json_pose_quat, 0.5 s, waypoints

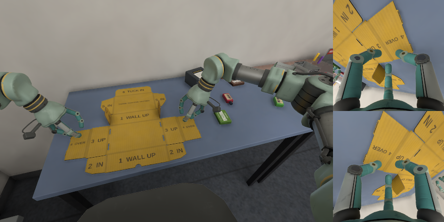R 546 -192 57, 0 37 -93, 1 93 37, 37, tips 0 -27 147, 23 13 146, -23 13 147. L 546 259 57, 0 -37 -93, 0 93 -37, 37, tips 0 27 147, 23 -13 147, -23 -13 147. Base. Camera 108 -16 520, 71 -14 -69, -19 -98 0
{"right": {"position": [0.546, -0.192, 0.057], "rotation": [0.001, 0.003, 0.982, 0.190], "gripper": 0.037, "thumb": [0.000, -0.027, 0.147], "index": [0.023, 0.013, 0.146], "middle": [-0.023, 0.013, 0.147]}, "left": {"position": [0.546, 0.259, 0.057], "rotation": [0.000, -0.002, 0.982, -0.188], "gripper": 0.037, "thumb": [0.000, 0.027, 0.147], "index": [0.023, -0.013, 0.147], "middle": [-0.023, -0.013, 0.147]}, "base": [0.000, 0.000, 0.000]}

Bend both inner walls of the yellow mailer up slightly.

{"right": {"position": [0.525, -0.222, 0.033], "rotation": [0.002, -0.001, 0.991, 0.132], "index": [0.023, 0.013, 0.147]}, "left": {"position": [0.526, 0.289, 0.034], "rotation": [-0.002, 0.001, 0.991, -0.131], "gripper": 0.038, "index": [0.023, -0.014, 0.147], "middle": [-0.023, -0.014, 0.147]}}
